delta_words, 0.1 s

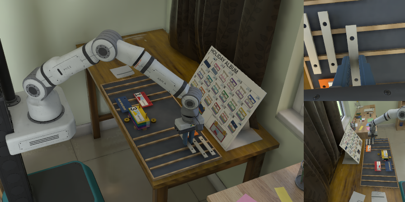R 157 1058 1124, 0 100 0, -92 0 -39, 15. Camera 1112, 0 60 80, 100 -1 0

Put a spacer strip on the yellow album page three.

R left 41 up 16 away 39 tipaway 0 close 15
